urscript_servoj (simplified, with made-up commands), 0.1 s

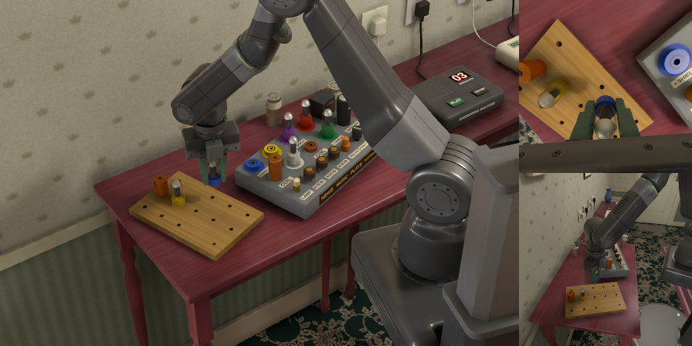R joints -49 48 90 0 43 51, 430 334 880, 0 0 -100, -4 -100 0, 26. Torso joints 494. Camera -954 607 2025, 75 -20 -63, -28 -96 -3
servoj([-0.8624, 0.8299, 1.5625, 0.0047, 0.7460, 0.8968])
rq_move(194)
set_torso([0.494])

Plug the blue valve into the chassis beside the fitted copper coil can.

servoj([-0.7664, 0.7845, 1.5979, 0.0028, 0.7581, 0.7983])
rq_move(215)
